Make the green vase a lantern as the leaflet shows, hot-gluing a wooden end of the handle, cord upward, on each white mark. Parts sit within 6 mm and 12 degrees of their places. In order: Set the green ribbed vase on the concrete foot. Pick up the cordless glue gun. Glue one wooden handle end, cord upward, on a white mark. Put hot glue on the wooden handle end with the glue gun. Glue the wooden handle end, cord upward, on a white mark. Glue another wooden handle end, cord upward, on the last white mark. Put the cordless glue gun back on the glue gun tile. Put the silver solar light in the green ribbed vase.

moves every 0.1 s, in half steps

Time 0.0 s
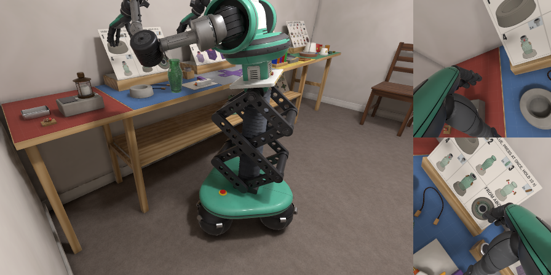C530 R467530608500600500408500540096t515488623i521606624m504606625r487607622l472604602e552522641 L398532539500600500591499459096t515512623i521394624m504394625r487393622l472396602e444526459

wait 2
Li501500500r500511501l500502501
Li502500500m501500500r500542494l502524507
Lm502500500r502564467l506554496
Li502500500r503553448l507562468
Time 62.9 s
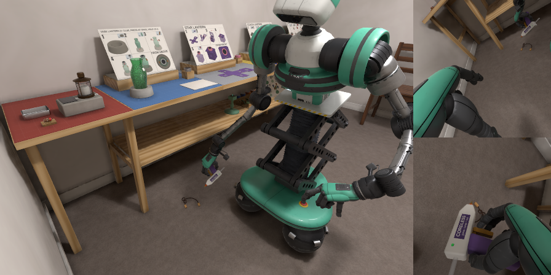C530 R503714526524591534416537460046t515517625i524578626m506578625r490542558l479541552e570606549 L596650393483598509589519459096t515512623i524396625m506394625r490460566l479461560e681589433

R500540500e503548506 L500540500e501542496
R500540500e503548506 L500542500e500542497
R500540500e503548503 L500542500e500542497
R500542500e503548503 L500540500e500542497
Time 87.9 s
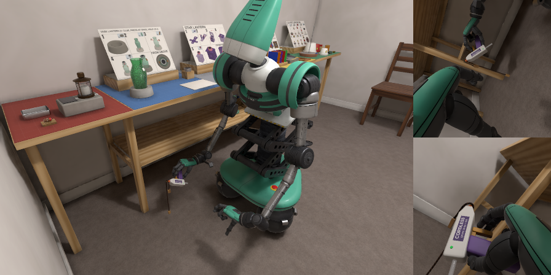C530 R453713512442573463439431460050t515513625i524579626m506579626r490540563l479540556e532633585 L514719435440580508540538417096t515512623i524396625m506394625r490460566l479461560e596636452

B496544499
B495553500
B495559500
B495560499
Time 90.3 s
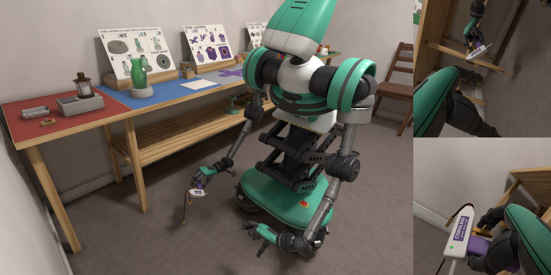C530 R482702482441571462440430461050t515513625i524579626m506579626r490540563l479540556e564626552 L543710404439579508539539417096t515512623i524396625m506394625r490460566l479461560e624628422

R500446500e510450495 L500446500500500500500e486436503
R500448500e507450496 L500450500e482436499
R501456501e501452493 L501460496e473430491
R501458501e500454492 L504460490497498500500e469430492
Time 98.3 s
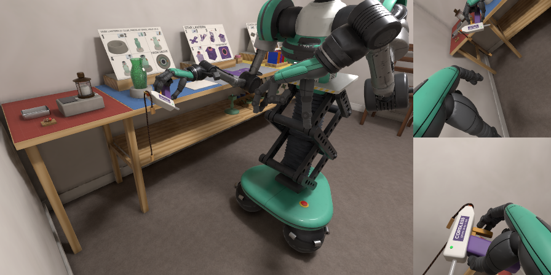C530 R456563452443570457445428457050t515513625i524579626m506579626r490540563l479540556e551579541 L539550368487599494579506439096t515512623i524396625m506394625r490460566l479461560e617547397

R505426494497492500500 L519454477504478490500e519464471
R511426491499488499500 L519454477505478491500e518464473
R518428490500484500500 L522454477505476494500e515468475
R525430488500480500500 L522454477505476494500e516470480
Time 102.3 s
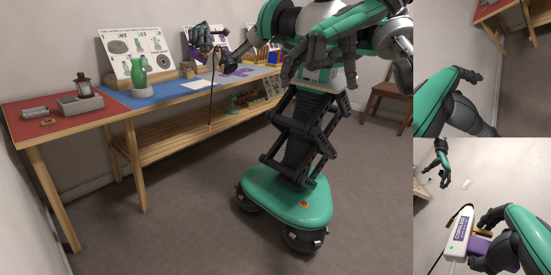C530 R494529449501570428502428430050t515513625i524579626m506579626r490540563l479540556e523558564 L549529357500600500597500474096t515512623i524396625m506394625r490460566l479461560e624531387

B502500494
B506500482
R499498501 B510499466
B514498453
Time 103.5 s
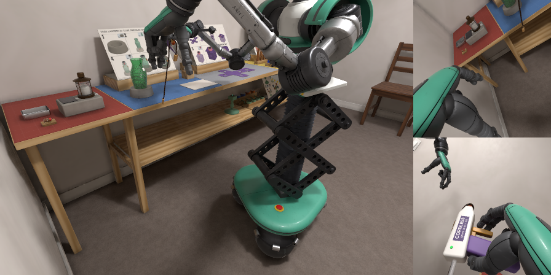C530 R463529502469570435471428437050t515513625i524579626m506579626r490540563l479540556e539558591 L471529395500600500575500434096t515512623i524396625m506394625r490460566l479461560e555531388

B511499465
B506500480
hold
B500500498
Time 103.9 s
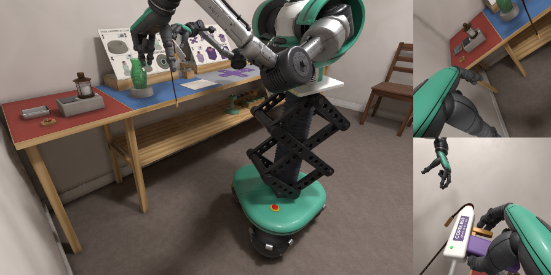C530 R461529509466570437468428438050t515513625i524579626m506579626r490540563l479540556e542558594 L464529401500600500572500430096t515512623i524396625m506394625r490460566l479461560e545531391

B501500497
B502500495
B502499494
B502499492
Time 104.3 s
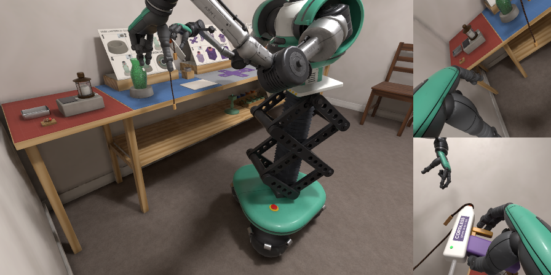C530 R461529511465570437467428439050t515513625i524579626m506579626r490540563l479540556e543558595 L462529403500600500571500429096t515512623i524396625m506394625r490460566l479461560e543531391

L503498500 B503500490
B504500489
B504500488
B504500486
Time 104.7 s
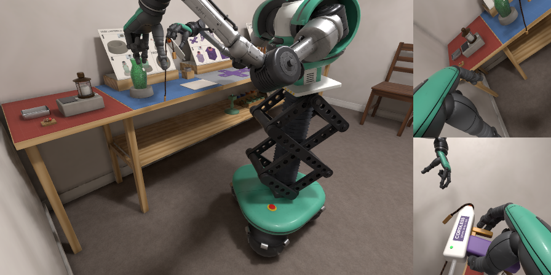C530 R460529515463570439465428440050t515513625i524579626m506579626r490540563l479540556e545558596 L458529408500600500568500427096t515512623i524396625m506394625r490460566l479461560e538531393

B505500484
B505499484
B505499483
B505500482
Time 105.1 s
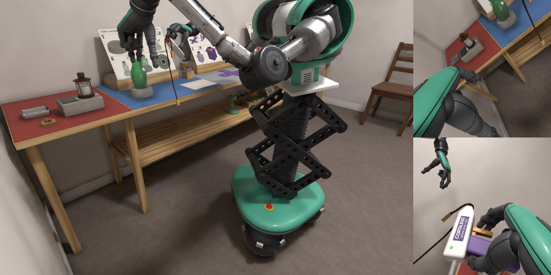C530 R459529522460570441462428442050t515513625i524579626m506579626r490540563l479540556e547558599 L451529415500600500565500424096t515512623i524396625m506394625r490460566l479461560e531531396

B506500482
B506500482
B506499482
B505500481
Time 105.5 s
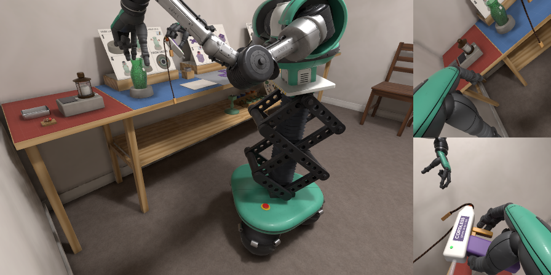C530 R458529528457570443459428444050t515513625i524579626m506579626r490540563l479540556e550558601 L445529422500600500561500420096t515512623i524396625m506394625r490460566l479461560e523531399

B505499482
B506500482
B506499483
B505500483
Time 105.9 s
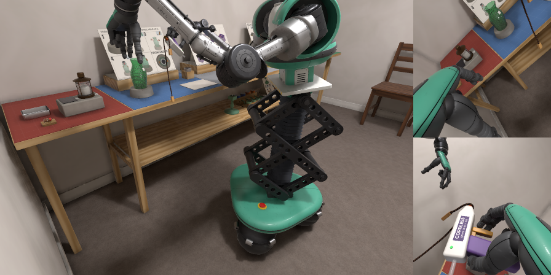C530 R457529535454570445456428446050t515513625i524579626m506579626r490540563l479540556e553558603 L439529430500600500556500417096t515512623i524396625m506394625r490460566l479461560e516531403

B504500485
B504500486
B504499487
B504500488
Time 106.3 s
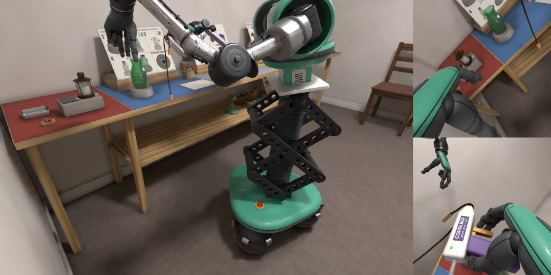C530 R457529541451570447454428448050t515513625i524579626m506579626r490540563l479540556e556558605 L435529436500600500553500415096t515512623i524396625m506394625r490460566l479461560e510531406

B504500490
B503500491
B502500493
B501500495
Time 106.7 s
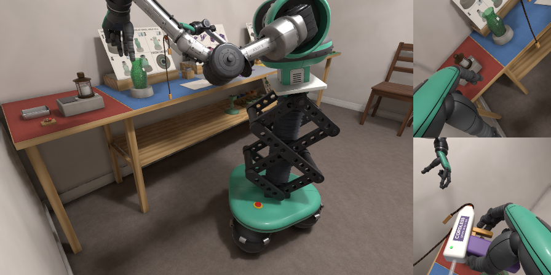C530 R457529544450570448453428449050t515513625i524579626m506579626r490540563l479540556e558558605 L432529440500600500551500414096t515512623i524396625m506394625r490460566l479461560e507531408

B501500497
hold
B501500499
hold
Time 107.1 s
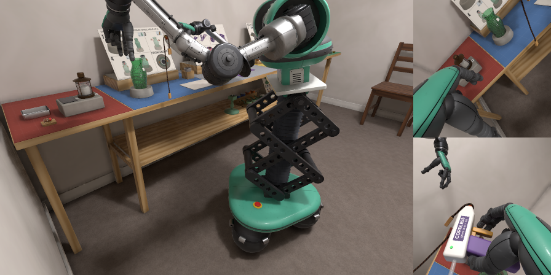C530 R457529545450570448452428449050t515513625i524579626m506579626r490540563l479540556e558558606 L431529440500600500551500414096t515512623i524396625m506394625r490460566l479461560e506531409

B500500499
B500500498
B501500497
B501500497
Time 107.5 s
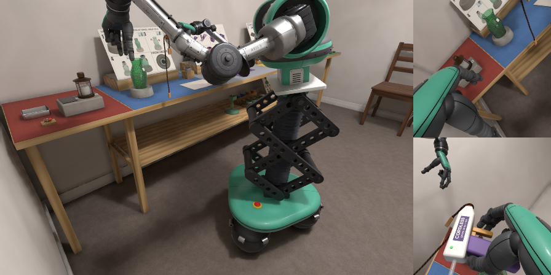C530 R457529545450569449452428450050t515513625i524579626m506579626r490540563l479540556e558558606 L431529441500600500550500413096t515512623i524396625m506394625r490460566l479461560e505531409

B501500496
B501500495
B502500495
B502499495
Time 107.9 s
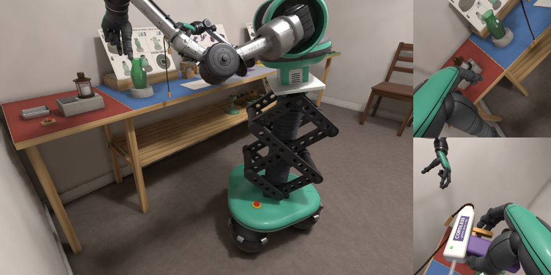C530 R457529547449569449451428450050t515513625i524579626m506579626r490540563l479540556e559558606 L430529443500600500549500413096t515512623i524396625m506394625r490460566l479461560e504531410

B502499494
B502500493
B502500493
B502500493
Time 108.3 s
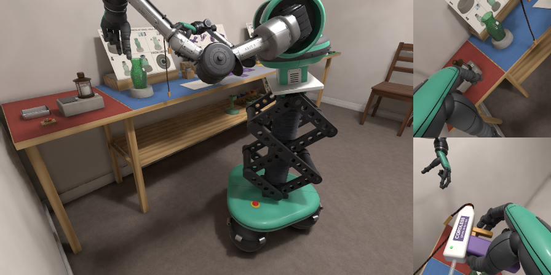C530 R457529550448570450450428451050t515513625i524579626m506579626r490540563l479540556e560558607 L428529447500600500547500412096t515512623i524396625m506394625r490460566l479461560e501531412

B502500493
B503500492
B503500492
B503500491
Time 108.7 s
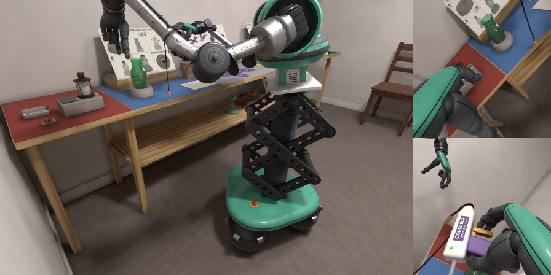C530 R457529553447570452449428452050t515513625i524579626m506579626r490540563l479540556e562558608 L425529451500600500545500411096t515512623i524396625m506394625r490460566l479461560e498531414

B502500491
B502500491
B503500491
B503499490
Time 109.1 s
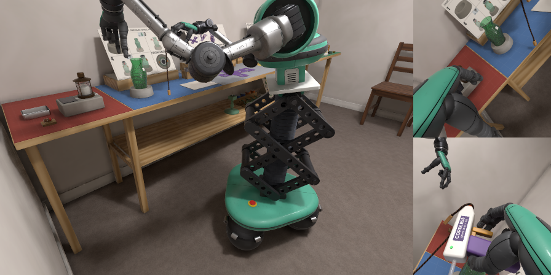C530 R458529556446569453448428454050t515513625i524579626m506579626r490540563l479540556e564558608 L423529455499600500543500410096t515512623i524396625m506394625r490460566l479461560e495531416

B503499490
B503500491
B503500491
B503500491
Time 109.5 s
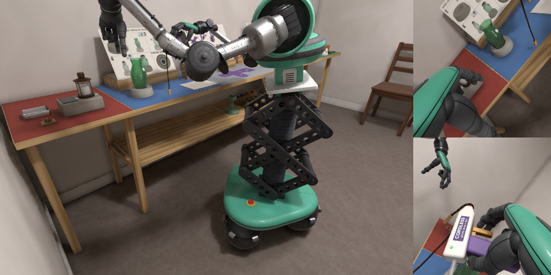C530 R458529560444570455447428455050t515513625i524579626m506579626r490540563l479540556e565558609 L421529460500600500540500408096t515512623i524396625m506394625r490460566l479461560e492531419

B503500491
B503500491
B503500491
B503500491
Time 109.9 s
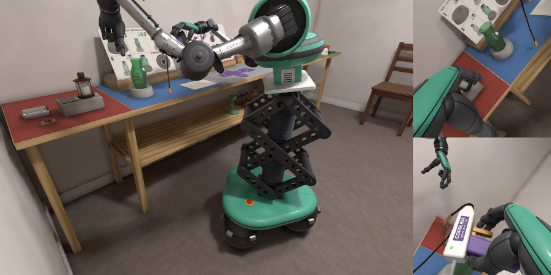C530 R459529564443569456446428457050t515513625i524579626m506579626r490540563l479540556e567558610 L419529464500600500538500407096t515512623i524396625m506394625r490460566l479461560e488531422

B502500492
B502500492
B502500492
B502499492
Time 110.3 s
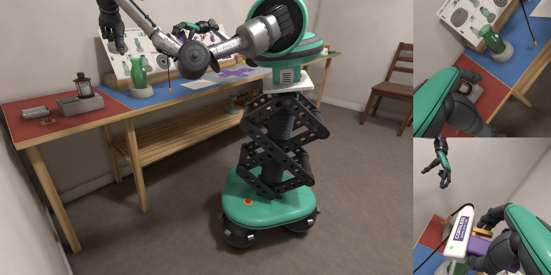C530 R460529567442570457445428458050t515513625i524579626m506579626r490540563l479540556e569558610 L417529468500600500536500407096t515512623i524396625m506394625r490460566l479461560e485531424

B502499493
B502500494
B502500494
B502500495
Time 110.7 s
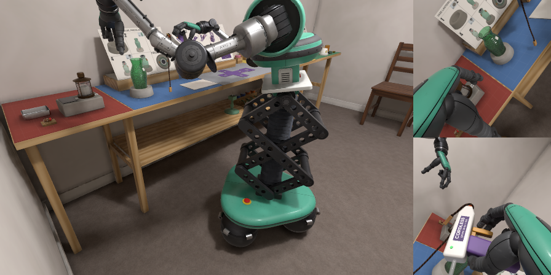C530 R460529569441570458444428459050t515513625i524579626m506579626r490540563l479540556e570558611 L416529471500600500534500406096t515512623i524396625m506394625r490460566l479461560e483531426

B502500495
B501500496
B501500496
B501500497
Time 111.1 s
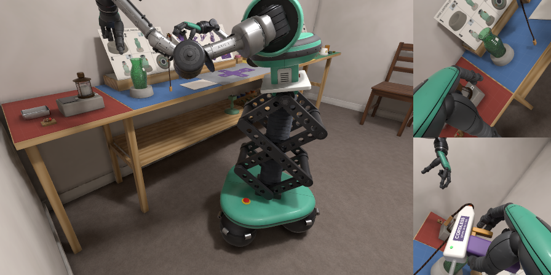C530 R460529571441569459443428460050t515513625i524579626m506579626r490540563l479540556e571558611 L415529474500600500533500406096t515512623i524396625m506394625r490460566l479461560e482531428

B501500497
hold
hold
B500500499
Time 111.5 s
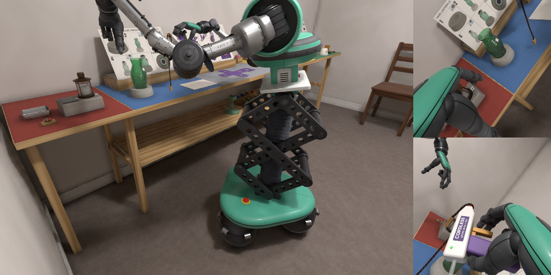C530 R460529571441570459443428460050t515513625i524579626m506579626r490540563l479540556e571558611 L414529474500600500533500405096t515512623i524396625m506394625r490460566l479461560e481531428

B503500492
B507500477
R499500501499500499500 B513499460
B516498448
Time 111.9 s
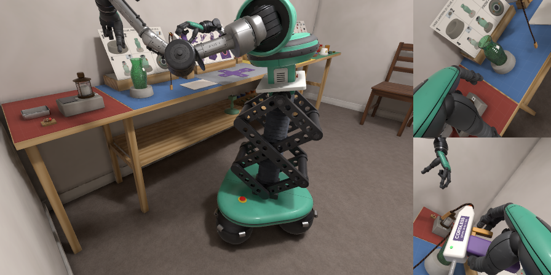C530 R463529581438570464440428465050t515513625i524579626m506579626r490540563l479540556e576558612 L410529488499600500525501403096t515512623i524396625m506394625r490460566l479461560e474531435

B518498444
B515498450
B511499465
B505500484
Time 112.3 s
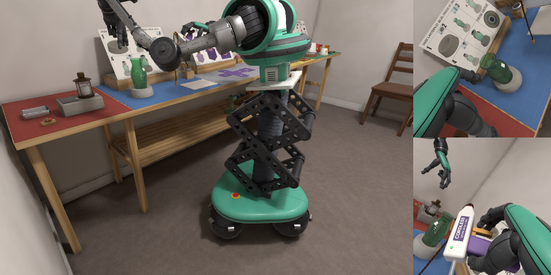C530 R469530598434570471436428473050t515513625i524579626m506579626r490540563l479540556e585558614 L404529512500600500513500401096t515512623i524396625m506394625r490460566l479461560e461531453

hold
R501496496
hold
hold
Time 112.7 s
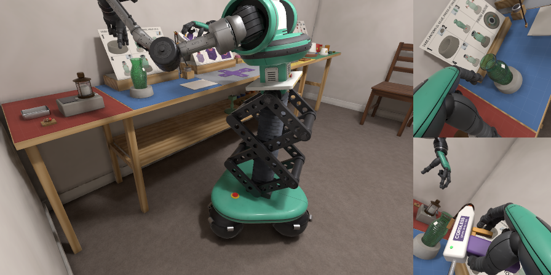C530 R469529597434570472436428473050t515513625i524579626m506579626r490540563l479540556e585558614 L404529512500600500513500401096t515512623i524396625m506394625r490460566l479461560e460531453

hold
hold
hold
hold
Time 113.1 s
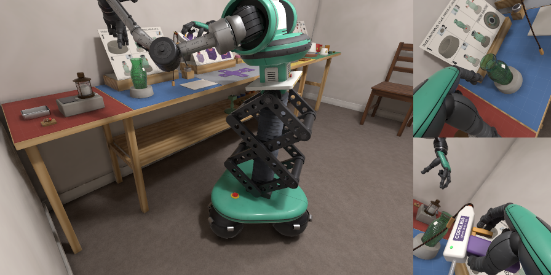C530 R469529597434570472436428473050t515513625i524579626m506579626r490540563l479540556e585558614 L404529512500600500513500401096t515512623i524396625m506394625r490460566l479461560e460531453

hold
hold
hold
hold
